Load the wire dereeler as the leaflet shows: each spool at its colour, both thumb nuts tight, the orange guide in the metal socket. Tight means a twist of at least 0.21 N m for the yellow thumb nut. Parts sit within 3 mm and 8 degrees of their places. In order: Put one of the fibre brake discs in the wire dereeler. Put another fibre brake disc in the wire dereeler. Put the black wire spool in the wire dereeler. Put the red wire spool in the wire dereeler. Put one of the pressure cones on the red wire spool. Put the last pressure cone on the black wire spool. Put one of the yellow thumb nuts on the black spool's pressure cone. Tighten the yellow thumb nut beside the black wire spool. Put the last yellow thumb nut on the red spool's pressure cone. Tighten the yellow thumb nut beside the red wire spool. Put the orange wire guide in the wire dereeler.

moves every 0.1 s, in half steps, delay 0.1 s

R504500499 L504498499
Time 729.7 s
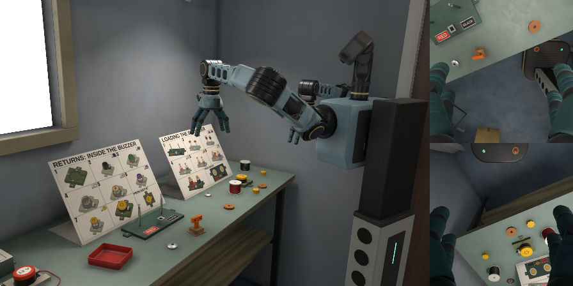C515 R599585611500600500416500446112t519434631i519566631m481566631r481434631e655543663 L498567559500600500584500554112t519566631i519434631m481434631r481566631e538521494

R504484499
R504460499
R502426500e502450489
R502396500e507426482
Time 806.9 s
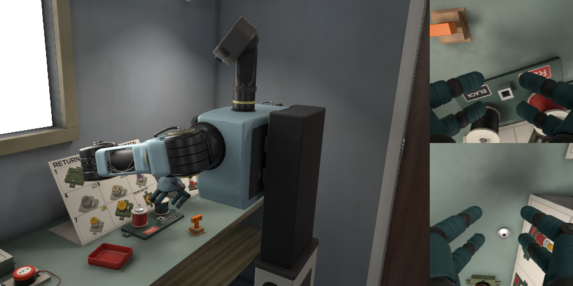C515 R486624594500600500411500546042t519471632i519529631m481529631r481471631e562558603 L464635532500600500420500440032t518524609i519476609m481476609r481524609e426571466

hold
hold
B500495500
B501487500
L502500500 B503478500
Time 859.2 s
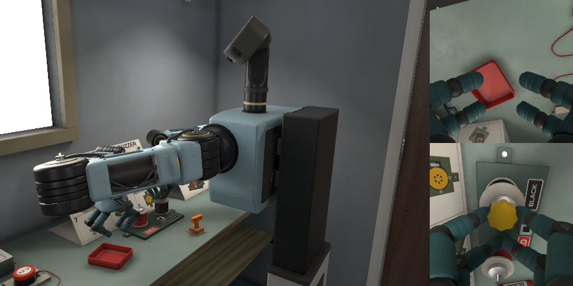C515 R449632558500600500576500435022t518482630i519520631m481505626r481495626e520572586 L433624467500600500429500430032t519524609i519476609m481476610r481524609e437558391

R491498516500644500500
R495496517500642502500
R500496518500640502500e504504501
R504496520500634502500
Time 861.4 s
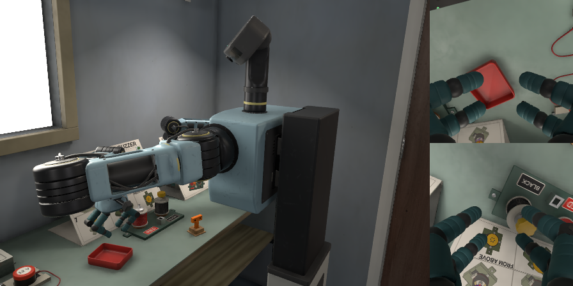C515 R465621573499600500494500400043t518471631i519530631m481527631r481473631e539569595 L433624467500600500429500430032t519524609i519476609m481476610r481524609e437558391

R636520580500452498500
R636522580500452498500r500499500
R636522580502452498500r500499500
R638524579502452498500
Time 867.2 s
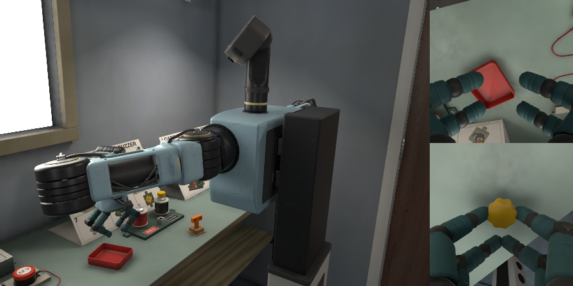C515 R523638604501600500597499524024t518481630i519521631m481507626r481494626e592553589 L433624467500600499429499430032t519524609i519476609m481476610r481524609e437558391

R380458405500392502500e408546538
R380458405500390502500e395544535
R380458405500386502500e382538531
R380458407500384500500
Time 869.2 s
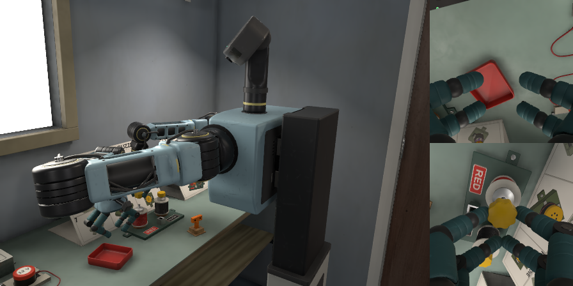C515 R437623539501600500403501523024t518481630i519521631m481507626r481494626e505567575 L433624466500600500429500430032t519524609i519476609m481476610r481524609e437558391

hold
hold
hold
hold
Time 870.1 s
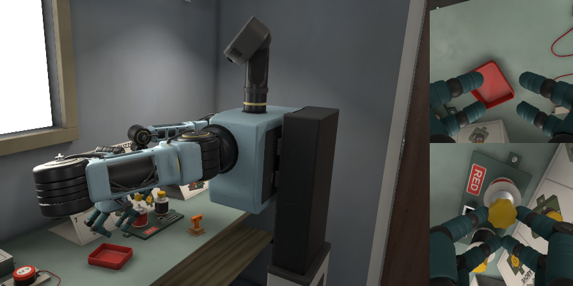C515 R437624539500600500402500519024t518481630i519521631m481507626r481494626e505568575 L433624466500600500429500430032t519524609i519476609m481476610r481524609e437558391

hold
hold
R502508502
R502518502
R502524502
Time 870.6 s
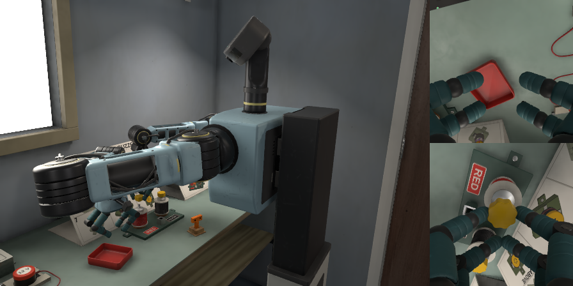C515 R437625540500600500402500519024t518481630i519521631m481507626r481494626e505568575 L433624466500600500429500430032t519524609i519476609m481476610r481524609e437558391

R502526502
R502522502
R502520502
hold
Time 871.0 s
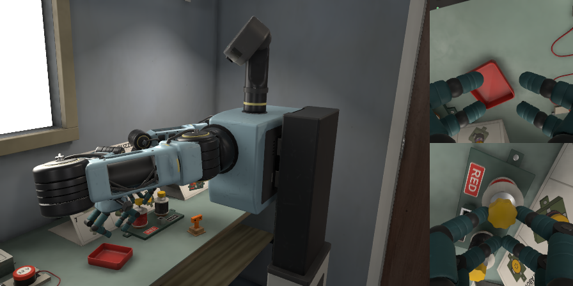C515 R437629540500600500402500519024t518481630i519521631m481507626r481494626e505570574 L433624466500600500429500430032t519524609i519476609m481476610r481524609e437558391

R504510499
hold
hold
R511502496500548500500t500514495i500475490m500493497r500507497
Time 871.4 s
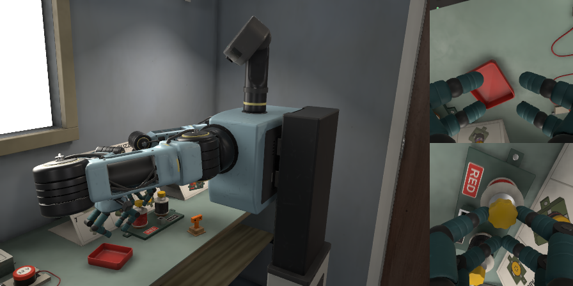C515 R437630540500600500402500519024t518481630i519522631m481507626r481494626e506570574 L433624466500600500429500430032t519524609i519476609m481476610r481524609e437558391

R519502492500596500500m500492496r500508496
R524502487500638500500i500474489
R523502481500658498500
R520500478500664498500
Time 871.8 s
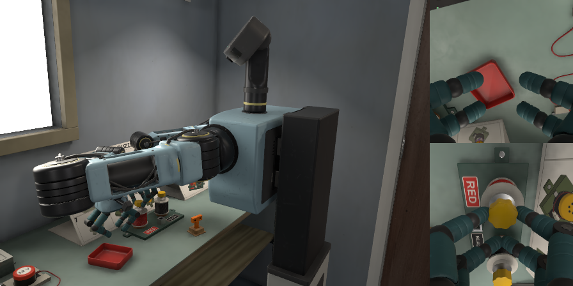C515 R439630539500600500429500570024t518482630i519522631m481506626r481495626e507572575 L433624466500600500429500430032t519524609i519476609m481476610r481524609e437558391

R515500475500666498500
R509502474500666500500
R503502473500666500500
R499502474500666500500
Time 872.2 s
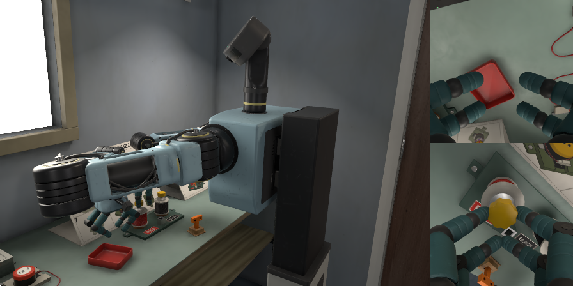C515 R440630535500600500509500600024t518481630i519521631m481506626r481495626e506575574 L433624466500600500429500430032t519524609i519476609m481476610r481524609e437558391

R493502475500666500500e488526470
R488502478500668500500
R484500483498668500500
R481500487498668500500
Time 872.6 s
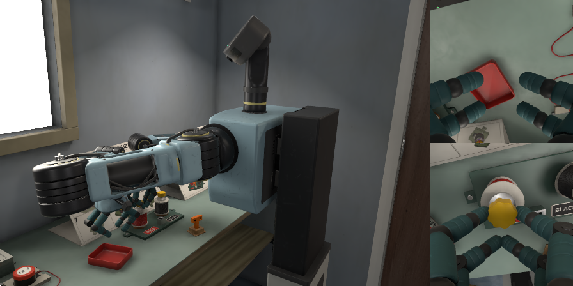C515 R438630531500600500583500556024t519481630i519521631m481506626r481495626e505578569 L433624466500600500429500430032t519524609i519476609m481476610r481524609e437558391

R478500492498666500500
R477502498500666500500
R478502504500666500500
R480502510500668500500e493520473
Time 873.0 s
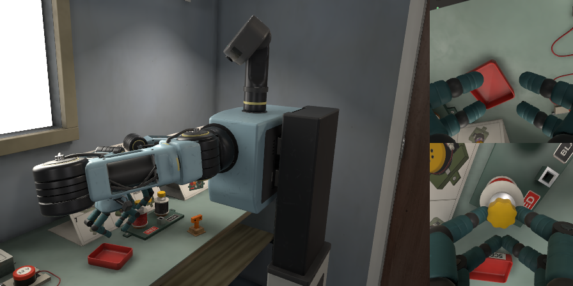C515 R434630531500600500596500472024t519481630i519520630m481506626r481495626e503580565 L433624466500600500429500430032t519524609i519476609m481476610r481524609e437558391

R483500516500668500500e495522474
R487502519500668500500
R492502524500668500500
R499502525500668502500
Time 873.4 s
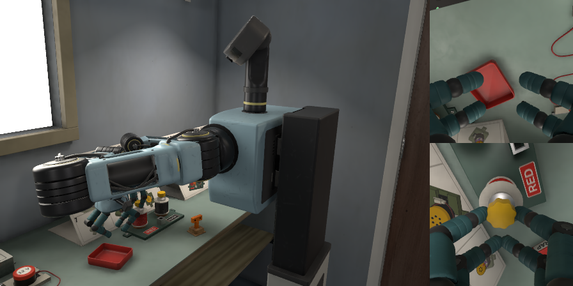C515 R431630534500600500539500408024t518480630i519520630m481506626r481495626e502583562 L433624466500600500429500430032t519524609i519476609m481476610r481524609e437558391

R503500526500666502500i500477490
R509502525500666500500
R515502524500660500500t500512496i500482493m500494497r500506497
R516502517500626500500t500504499i500494498m500498499r500502499
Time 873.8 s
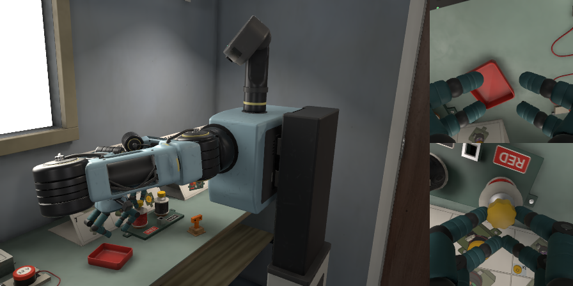C515 R431630537500600500464500407024t518480630i519520630m481506626r481495626e503586561 L433624466500600500429500430032t519524609i519476609m481476610r481524609e437558391

R512500510500584500500t500499500i500501500m500501500r500499500
Rt500496500i500503500m500503500r500497500
Rt500495500i500504500m500505500r500495500
R504500501t500494500i500505500m500512503r500487503
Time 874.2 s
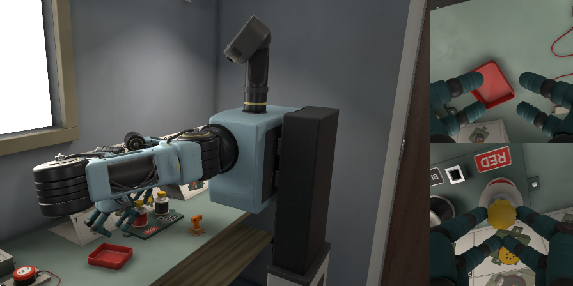C515 R433631539500600500426500432031t518477630i519523631m481509626r481492626e505589561 L433624466500600500429500430032t519524609i519476609m481476610r481524609e437558391

Rt500496500m500514504r500485504
Rt500499501i500501501m500513504r500487504
Rr500491503
R502500500500494500500m500505501
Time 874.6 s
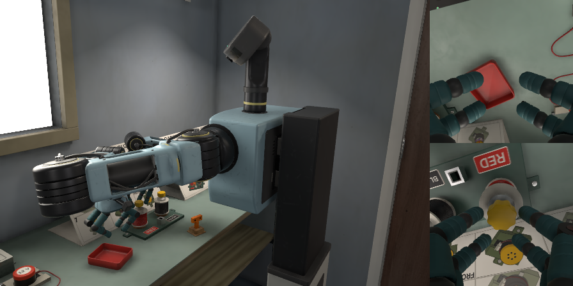C515 R433631539500600500426500433037t518473631i519526631m481523630r481478630e505589561 L433624466500600500429500430032t519524609i519476609m481476610r481524609e437558391

R497500494500452500500m500503501r500497501
R493498487500404500500r500498500
R492498481500366500500e485478499
R493498477500346500500
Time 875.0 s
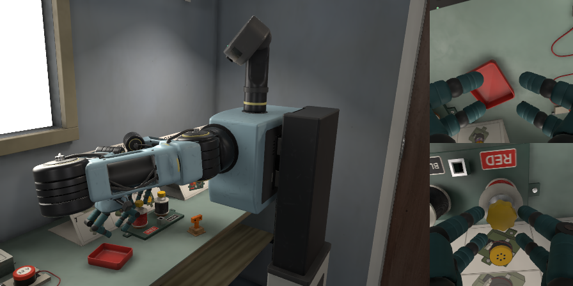C515 R432631537500600500456500410036t518474631i519526631m481526631r481475631e504587561 L433624466500600500429500430032t519524609i519476609m481476610r481524609e437558391

R497498476500340500500
R503498475500338500500
R510498476500338500500
R516498479498336500500
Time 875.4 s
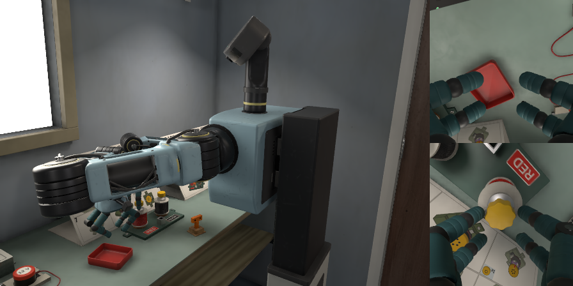C515 R431631533501600500539500408036t518474631i519526631m481526631r481474631e502583562 L433624466500600500429500430032t519524609i519476609m481476610r481524609e437558391

R521498482498336500500
R524498485498336500500
R526500489500338500500
R527500495500338500500e510490520
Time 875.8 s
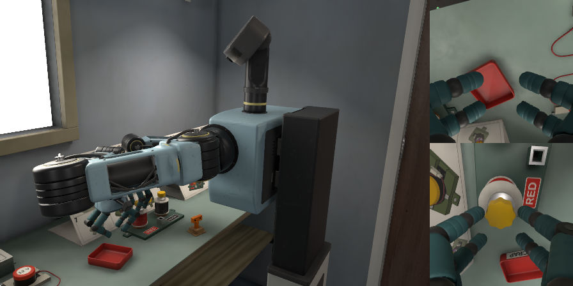C515 R434631531500600500596500471036t518474631i519526631m481526631r481474631e503580565 L433624466500600500429500430032t519524609i519476609m481476610r481524609e437558391

R529500501500338500500
R530500506500336500500
R527498513500336500500
R524498518500336498500
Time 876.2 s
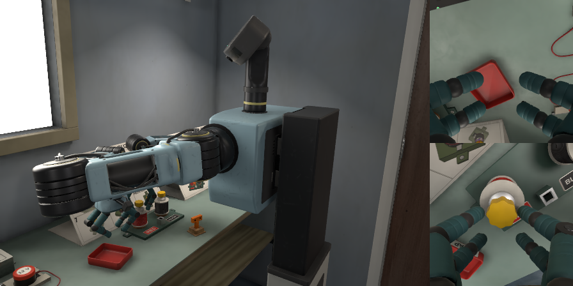C515 R438631531500600501584500555036t518474631i519526631m481526631r481474631e505578569 L433624466500600500429500430032t519524609i519476609m481476610r481524609e437558391

R518498521500336498500
R515498524500336498500
R509498525498336500500
R505500526498338500500
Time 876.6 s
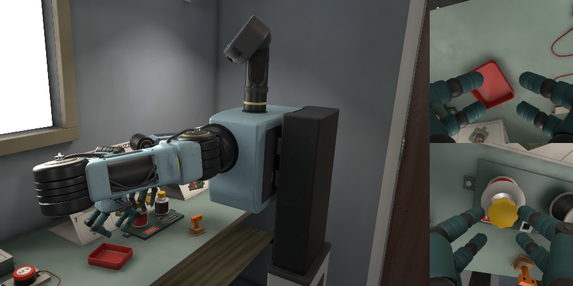C515 R440631534500600500511500599036t518474631i519526631m481526631r481474631e506575573 L433624466500600500429500430032t519524609i519476609m481476610r481524609e437558391

R499498527500338500500
R493500526500338500500e499486504
R488498523500336500500e494486499
R483500518500336500500e491490494
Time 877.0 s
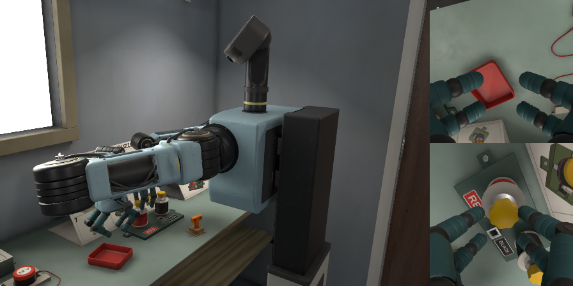C515 R439631538500600500432500573036t518474631i519526631m481526631r481474631e507572575 L433624466500600500429500430032t519524609i519476609m481476610r481524609e437558391

R480498514500336500500
R479498508500344500500t501507500i500494500m500494500r500506500
R483498505500378500500t501511500m500489500r500511500
R490498502500420500500t500506500i500494500m500493500
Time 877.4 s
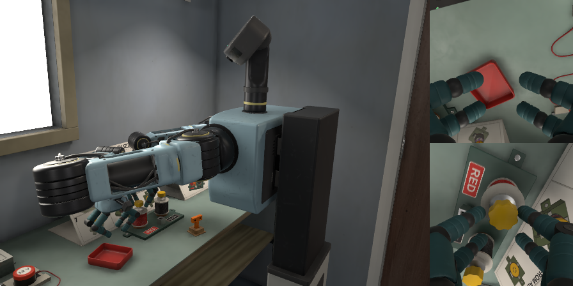C515 R436631540500600500400500499028t519479632i519524632m481522631r481478631e505570574 L433624466500600500429500430032t519524609i519476609m481476610r481524609e437558391

R496498501500458500500t500503499i500500499m500495500r500505500
Rt500505498i500493498m500496499r500503499
Rt500511496i500484494m500488495r500510495
Rt500516494i500475490m500480491r500519491
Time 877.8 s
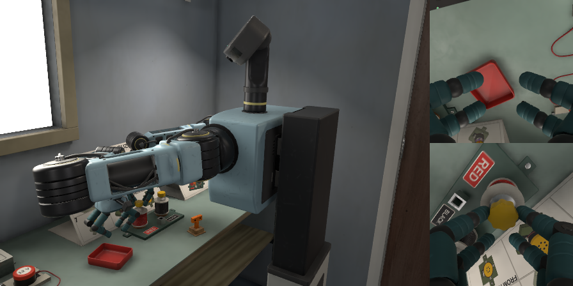C515 R435631540501600500402501481025t519482631i519522631m481514630r481486630e504569573 L433624466500600500429500430032t519524609i519476609m481476610r481524609e437558391

Rt500517493i500473489m500480490r500519491
Rt500517493m500486493
Rm500490495r500510495
hold
hold
R502496500
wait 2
R510496500500550502500
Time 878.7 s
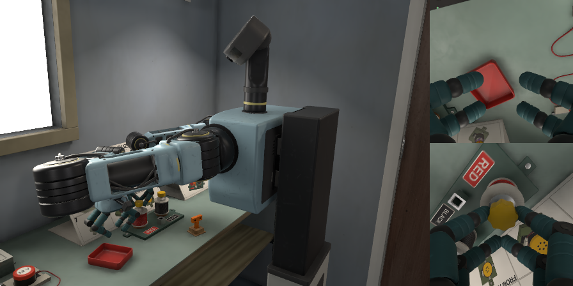C515 R435631540501600500402501481023t519482631i519521631m481506626r481494626e504569573 L433624466500600500429500430032t519524609i519476609m481476610r481524609e437558391

R518496499500598502500
R526496495500640500500
R527496491498656500500
R526498485498662500500
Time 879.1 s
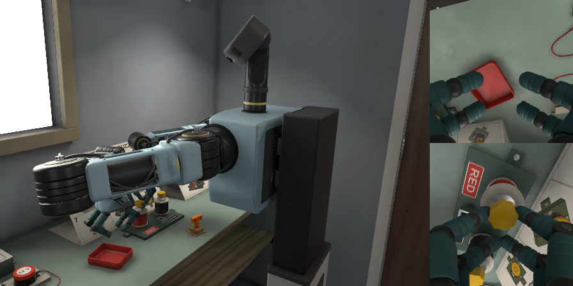C515 R438631539500600500408500539023t519482631i519521631m481506626r481494626e506570574 L433624467500600500429500430032t519524609i519476609m481476610r481524609e437558391

R523496481500664500500
R518496478500664500500
R513496475500664500500
R507496474500664500500e497526484
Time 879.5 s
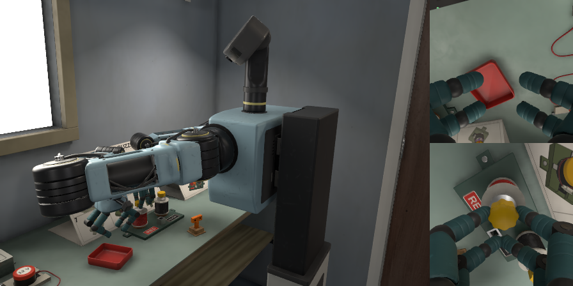C515 R440631536500600500470500596023t519483630i519522631m481506626r481494626e507573574 L433624466500600500429500430032t519524609i519476609m481476610r481524609e437558391

R503496473500664500500
R497498474500664502500
R493496477500664502500
R488496480500666502500
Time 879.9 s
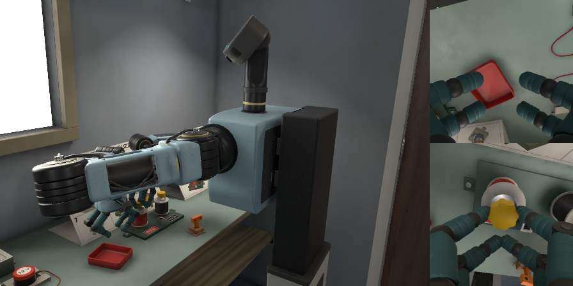C515 R439631533500600500555500584023t519483631i519522631m481506626r481494626e505577571 L433624466500600500429500430032t519524609i519476609m481476610r481524609e437558391

R484496483500666500500
R481496487500666500500
R480496494500664500500
R479496498500664502500e488518470
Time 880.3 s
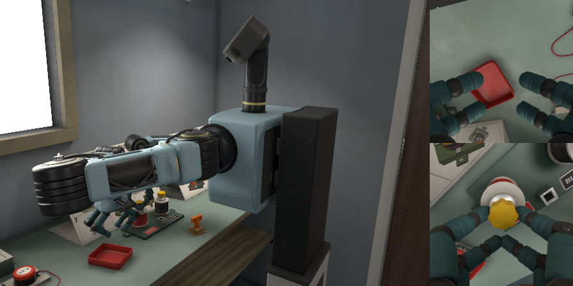C515 R436631531501600500599499511023t519482631i519521631m481506626r481494626e503579567 L433624467500600500429500430032t519524609i519476609m481476610r481524609e437558391

R480496504500664502500e490520471
R482496510500666502500
R484496513500666500500
R489496516500666500500
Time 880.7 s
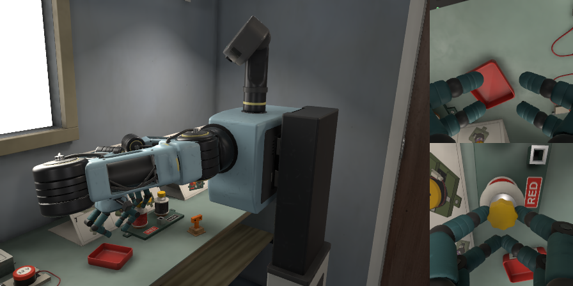C515 R433631532500600500579500439023t519482631i519521631m481506626r481494626e503581564 L433624467500600500429500430032t519524609i519476609m481476610r481524609e437558391

R494496520500664500500
R498498523502664500500
R505498524500664500500
R509496523500666500500e510528490
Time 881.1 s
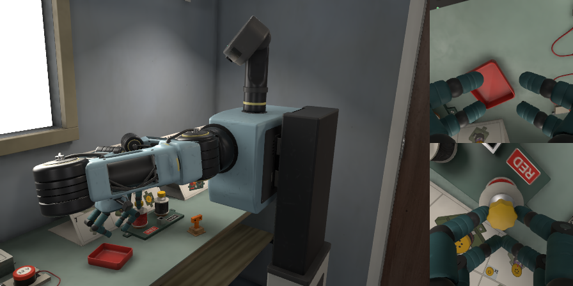C515 R431631536500600500493500400023t519481631i519520631m481506626r481494626e503585562 L433624467500600500429500430032t519524609i519476609m481476610r481524609e437558391

R514496520500658500500t500513496i500481493m500492497r500508497
R513496514500624500500t500505499i500493498m500497499r500503499
R512496508500580500500t500499500i500501500m500501500r500499500
R507498503500542500500t500497500i500503500m500503500r500497500
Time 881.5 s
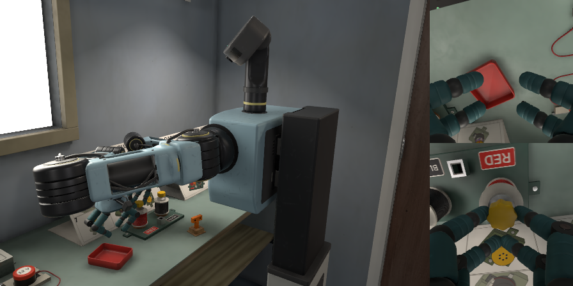C515 R433631539500600500429500429025t519480631i519521631m481506627r481493627e505589561 L433624466500600500429500430032t519524609i519476609m481476610r481524609e437558391

R504498501t500496500i500505500m500505500r500495500
Rt500493499i500507499m500513502r500487502
Rt500493499i500503499m500515503r500486503
Rt500498500i500501500m500513503r500487503
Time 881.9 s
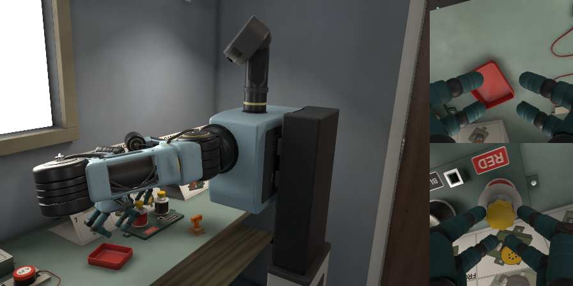C515 R433631539500600500424500435038t519473631i519527631m481516629r481483628e505589561 L433624466500600500429500430032t519524609i519476609m481476610r481524609e437558391

Rm500509502r500491502
hold
Rm500503501r500497501
R504500501
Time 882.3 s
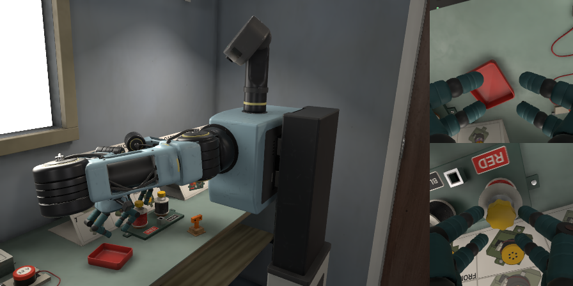C515 R433631539500600500424500435036t519474631i519526631m481525631r481474631e505589561 L433624466500600500429500430032t519524609i519476609m481476610r481524609e437558391

hold
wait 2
R497498494500452500500
R494498489500402500500
R490498482500360500500
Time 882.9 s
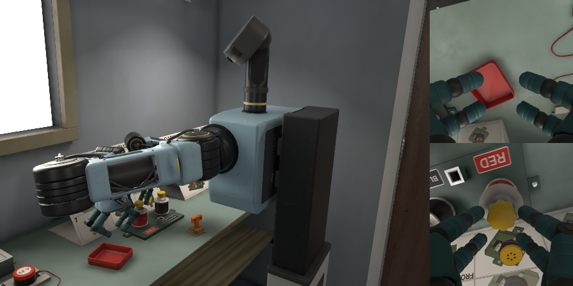C515 R432631538500600500437500422036t519474631i519526631m481526631r481474631e505588561 L433624466500600500429500430032t519524609i519476609m481476610r481524609e437558391

R493498477500344500500
R497498474500338500500
R503498475500336500500
R510498476500336500500
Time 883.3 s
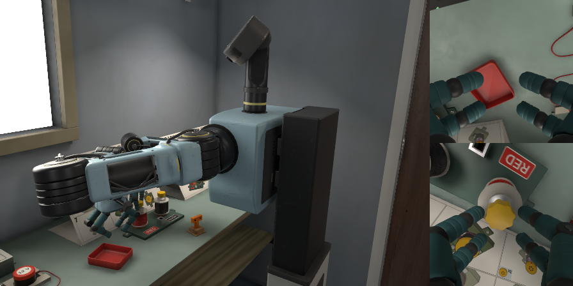C515 R431631534500600500516500401036t519474631i519526631m481526631r481474631e502584562 L433624466500600500429500430032t519524609i519476609m481476610r481524609e437558391

R514498479498336500500e498486509
R521500482498336500500
R524498485498336500500
R526498489500336500500
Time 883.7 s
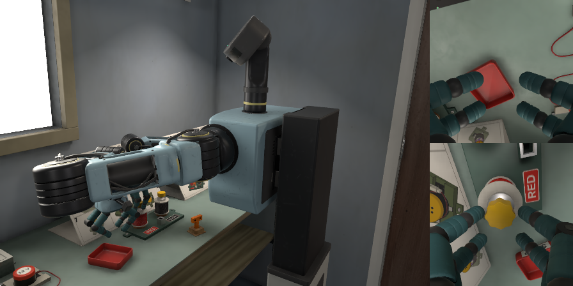C515 R433631531500600500586500450036t519474631i519526631m481526631r481474631e503581564 L433624466500600500429500430032t519524609i519476609m481476610r481524609e437558391

R529498492500336500500
R529500501500336500500
R528500507500336500500
R527500513500336500500
